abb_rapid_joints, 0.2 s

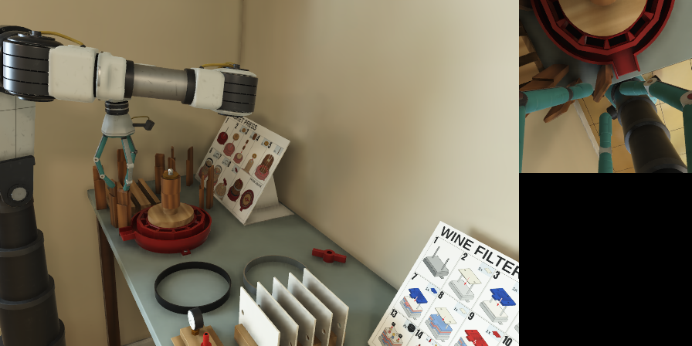R joints 82 34 -94 131 -100 88 75, 276 -47 169, 0 0 -100, -92 -38 1, 35, tips 0 -23 200, 22 13 199, -21 12 200. Torso joints 490. Base. Camera -320 -1073 674, 70 61 -37, 67 -74 6
MoveAbsJ [82.4,33.9,-94.5,130.9,-100.4,87.9,75.0], vmax, fine, tool0;
g_MoveTo 35.4;
Set_thumb [0.0,-23.1,199.6];
Set_index [22.0,12.5,199.5];
Set_middle [-20.7,12.0,199.6];
Set_torso [489.5];
Set_base [0.0,0.0,0.0];

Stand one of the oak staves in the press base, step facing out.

g_MoveTo 20.9;
Set_thumb [0.0,-14.2,197.1];
Set_index [10.8,6.0,196.5];
Set_middle [-9.7,5.4,196.6];
